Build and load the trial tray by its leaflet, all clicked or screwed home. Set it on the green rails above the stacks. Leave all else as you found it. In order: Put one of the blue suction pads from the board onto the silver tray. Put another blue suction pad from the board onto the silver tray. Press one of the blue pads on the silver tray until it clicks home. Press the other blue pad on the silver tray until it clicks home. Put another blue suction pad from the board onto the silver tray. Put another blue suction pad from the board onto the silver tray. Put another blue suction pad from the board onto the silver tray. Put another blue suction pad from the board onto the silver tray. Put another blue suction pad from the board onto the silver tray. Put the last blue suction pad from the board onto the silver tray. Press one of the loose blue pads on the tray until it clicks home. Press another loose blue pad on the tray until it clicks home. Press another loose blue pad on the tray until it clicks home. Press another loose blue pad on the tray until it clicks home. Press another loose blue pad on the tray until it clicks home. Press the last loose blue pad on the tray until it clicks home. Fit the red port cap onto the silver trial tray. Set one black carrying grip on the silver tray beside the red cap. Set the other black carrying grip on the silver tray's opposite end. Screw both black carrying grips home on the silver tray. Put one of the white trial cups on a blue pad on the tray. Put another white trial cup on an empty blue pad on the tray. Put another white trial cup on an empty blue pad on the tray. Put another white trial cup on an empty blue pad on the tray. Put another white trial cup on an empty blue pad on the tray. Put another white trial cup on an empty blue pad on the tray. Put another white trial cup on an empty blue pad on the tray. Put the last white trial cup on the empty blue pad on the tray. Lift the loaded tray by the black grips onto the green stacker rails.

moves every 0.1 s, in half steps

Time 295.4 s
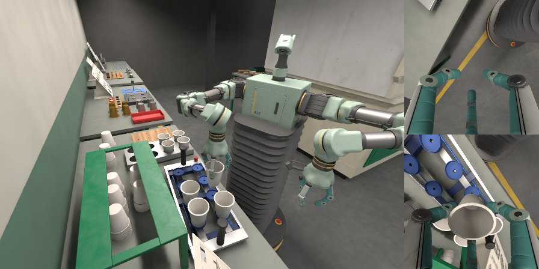C530 R517623399500600500571500429062t500462646i534520647m466520647e485575462 L598628368500600500495500600048t500532646i527484647m472484647e667556367

R500498503500500500500
hold
R501516502
R501544502
R501574502
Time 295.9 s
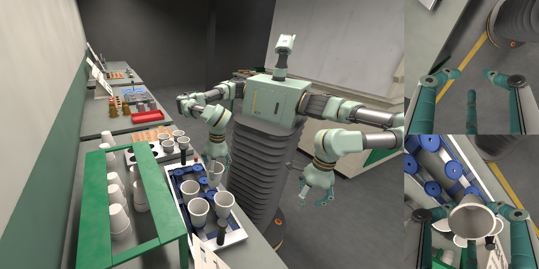C530 R517625399500600500571500429062t500462646i534520647m466520647e485577462 L598628368500600500495500600048t500532646i527484647m472484647e668556367

R500588503
R500582503
R500562503
R500542503
R500530503
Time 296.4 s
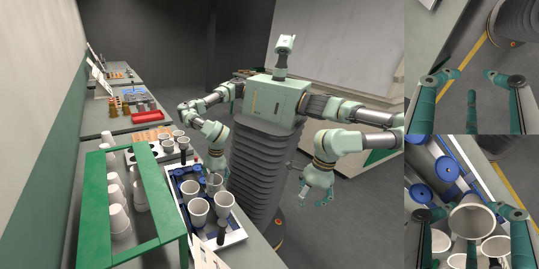C530 R517640399500600500571500429062t500462646i534520647m466520647e486587462 L598628368500600500495500600048t500532646i527484647m472484647e668556367

R500520503
R500512503
Rt500501500i499499500m501499500
Rt500499500i501500500m500501500
Rt500498500i502501500m498501500
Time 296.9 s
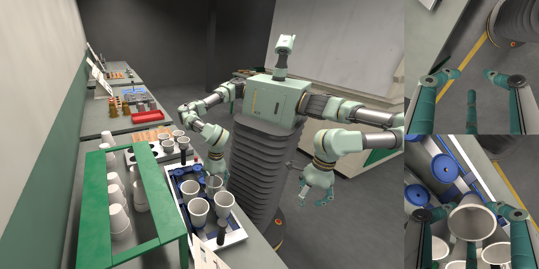C530 R517643399500600500571500429061t500462646i534519647m466519647e486589463 L598628368500600500495500600048t500532646i527484647m472484647e668556367

Rt500497500i503502500m497502500
Rt500496500i504503500m496502500
Rt500491500i508505500m492505500
Rt500489500i509505500m491505500
Ri507504500
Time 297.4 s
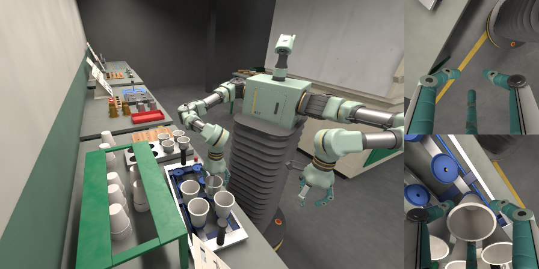C530 R517643399500600500571500429079t500453647i541524647m459524647e486589463 L598628368500600500495500600048t500532646i527484647m472484647e668556367

hold
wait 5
R499498506
hold
hold
hold
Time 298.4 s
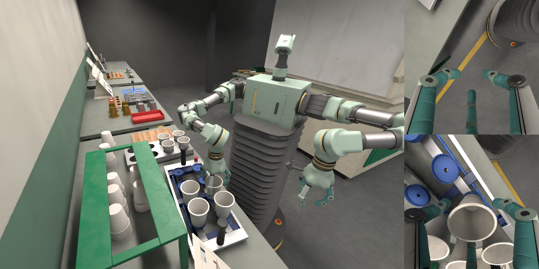C530 R517643399500600500571500429087t500448646i545526647m455526647e486589463 L598628368500600500495500600048t500532646i527484647m472484647e668556367

hold
R500464503
R499432506
R494402512
R488398530
R475418564
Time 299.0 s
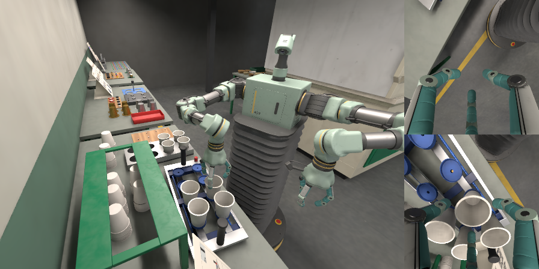C530 R516632400499600500571500429087t500448646i545526647m455526647e484581463 L598628368500600500495500600048t500532646i527484647m472484647e668556367

R461446601
R449472628
R444484640
R443488643
R443490643
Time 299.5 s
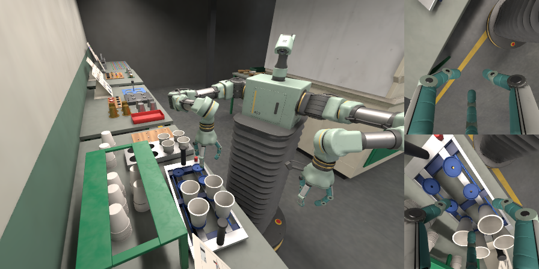C530 R506624423500600499571500429087t500448646i545526647m455526647e471577483 L598628368500600500495500600048t500532646i527484647m472484647e668556367

R443492643
R443492643
R443492643
R443492643
R445494642
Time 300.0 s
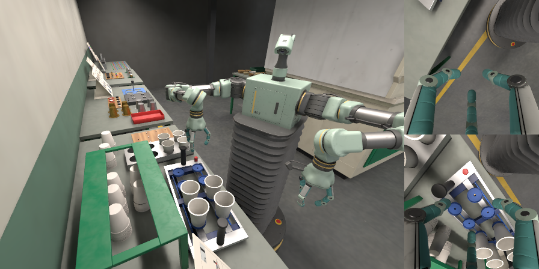C530 R495623451500600499571500429087t500448646i545526647m455526647e463577513 L598628368500600500495500600048t500532646i527484647m472484647e668556367

R444494640
R444496640
R444502640
R445510642
R445520639
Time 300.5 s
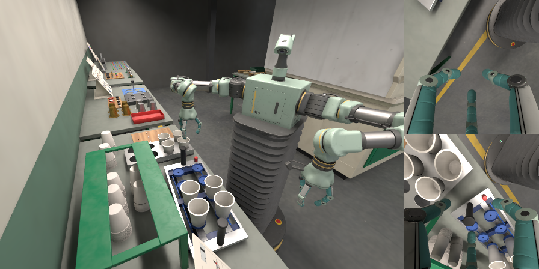C530 R484623476500600499571500429087t500448646i545526647m455526647e466575547 L598628368500600500495500600048t500532646i527484647m472484647e668556367

R447526638
R447532638
R446536636
R446538636e581482620
R447540635e581482604
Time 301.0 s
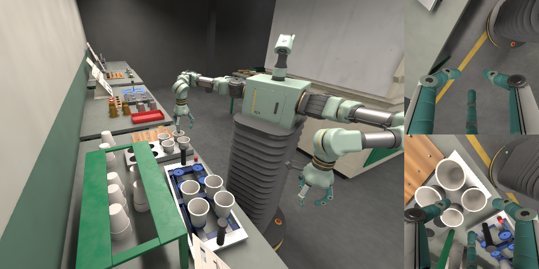C530 R472630507500600500571500429087t500448646i545526647m455526647e480572577 L598628368500600500495500600048t500532646i527484647m472484647e667556367

R451542627
R464552599
R477558564
R491548530
hold
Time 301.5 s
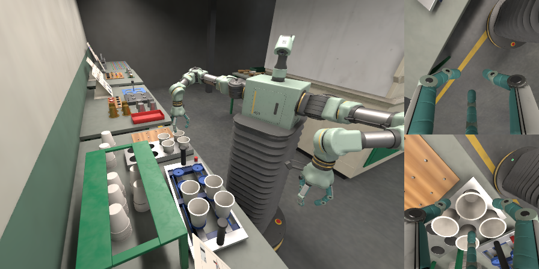C530 R465641525500600500571500429087t500448646i545526647m455526647e491569589 L598627368500600500495500600048t500532646i527484647m472484647e667557367

R500508503
hold
hold
hold
hold
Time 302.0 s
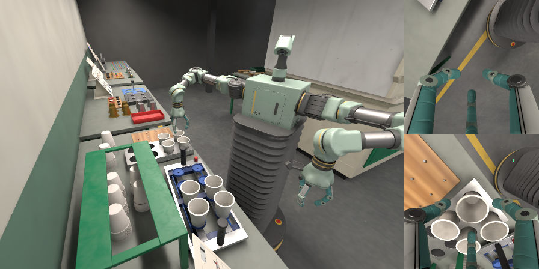C530 R464642525500600500571500429087t500448646i545526647m455526647e491569589 L598628368500600500495500600048t500532646i527484647m472484647e667557367

R504498499
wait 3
R503496500
hold
hold
R499522496
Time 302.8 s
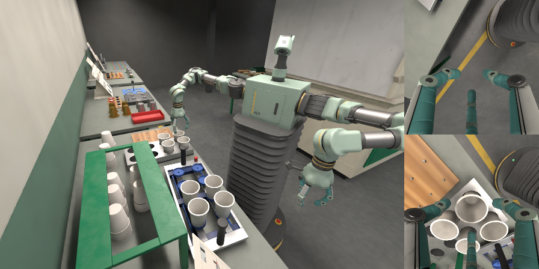C530 R465642525500600500571500429087t500448646i545526647m455526647e491569589 L598628368500600500495500600048t500532646i527484647m472484647e667557367

R498546491502500499500
R498566491
R499564496t500504500i496498500m504498500
R500550500t500512500i490494500m510494500
R501532502t500512500i490494500m510494500
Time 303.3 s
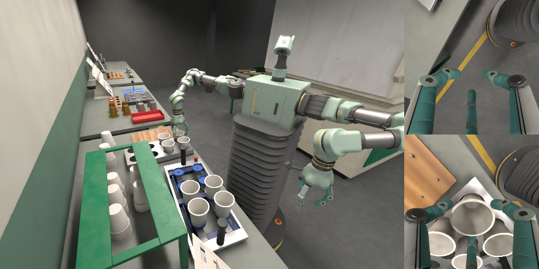C530 R464654524501600501571500429075t500455647i539523647m460523647e488571586 L598628368500600500495500600048t500532646i527484647m472484647e667557367

R503516500t500512500i490494500m510494500
R503506500t500501500i498499500m502499500
Rt500502499i497498499m503498499
hold
Rt500503500i496498499m504498499
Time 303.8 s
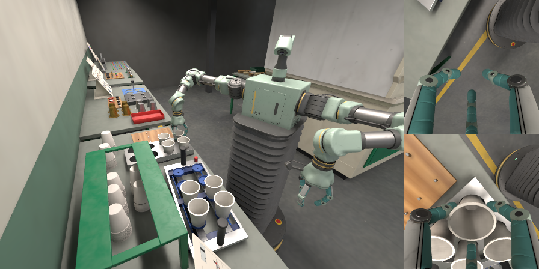C530 R464655524500600501571500429062t500461646i534519646m466520646e487571585 L598628368500600500495500600048t500532646i527484647m472484647e667557367

hold
hold
R503482500
R503462500
R503430500
R503404500
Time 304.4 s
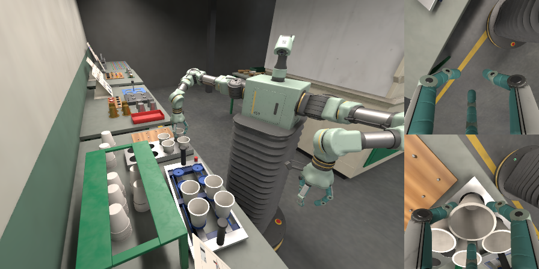C530 R464649524500600501571500429062t500462647i534520646m466520646e488570586 L598628368500600500495500600048t500532646i527484647m472484647e667557367

R503380495
R510366484
R520370458
R531382434
R541408405
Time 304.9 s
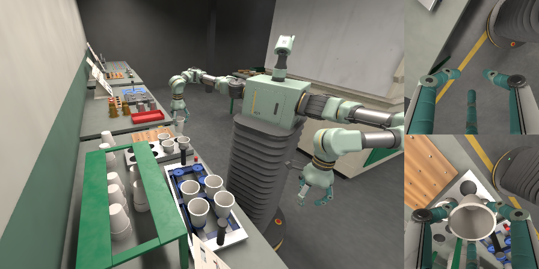C530 R467625517500600500571500429062t500462647i534520646m466520646e488569585 L598628368500600500495500600048t500532646i527484647m472484647e667557367

R549430386
R555448374e412522378 Le497498500
R559458370
R559462370
R559464370
